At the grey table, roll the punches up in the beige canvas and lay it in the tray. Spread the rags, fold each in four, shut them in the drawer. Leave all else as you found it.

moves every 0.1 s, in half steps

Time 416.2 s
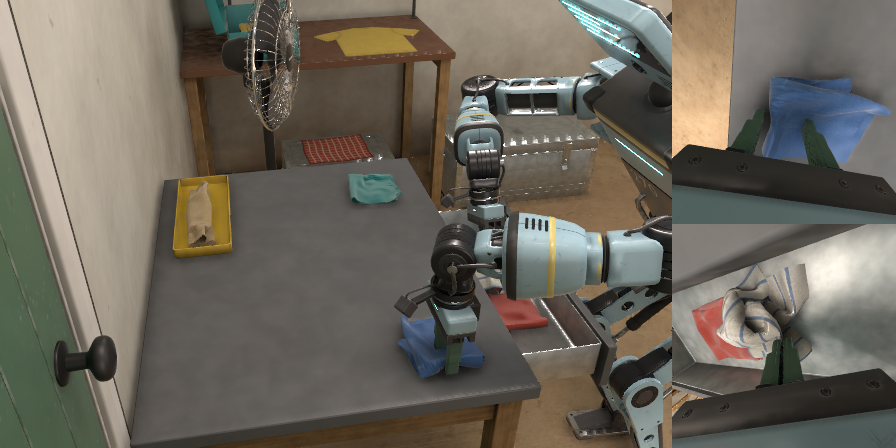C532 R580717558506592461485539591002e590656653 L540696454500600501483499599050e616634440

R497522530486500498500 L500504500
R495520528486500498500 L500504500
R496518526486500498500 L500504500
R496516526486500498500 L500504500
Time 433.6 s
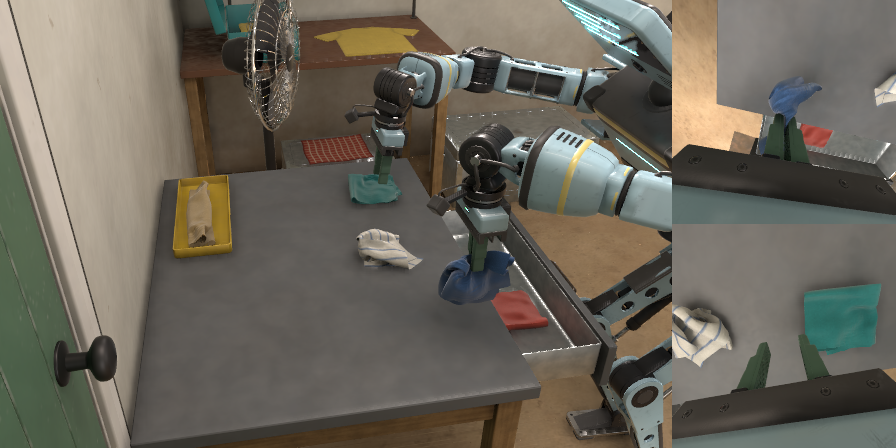C532 R519674581486599497484500599038e582631635 L555665478501600500483501599004e621617439

R500500500
L500500500
hold
R499500506500500500503 L503500505
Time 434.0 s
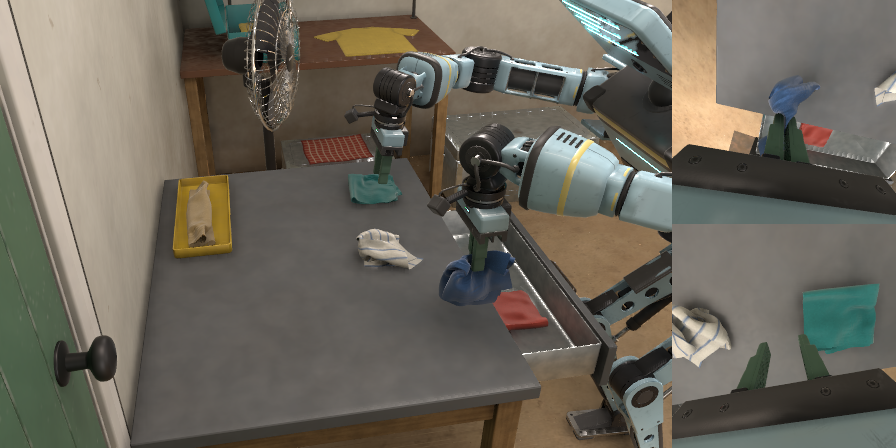C532 R519674581486599498483499599038e582631635 L555665478501600500483500599004e621617439

R497502530501500496500 L517500519
R495504554501500494504 L533500536502500500500
R495506564499500494500 L545500548
R495508566501500494500 L552500555504500501500
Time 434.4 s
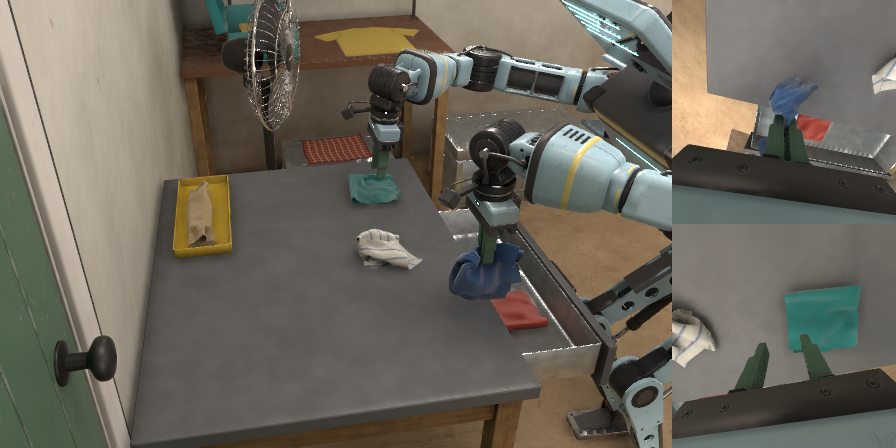C532 R518675591490599498483500599042e583632640 L561665485501600500483500599004e622616438

R493510566501500494500 L555500560e509490495
R493512564501500494504 L557500562504500499500e506486501
R494512562501500494500 L556500568e499488508
R493512556501500494500 L551500569504500501500e494490513
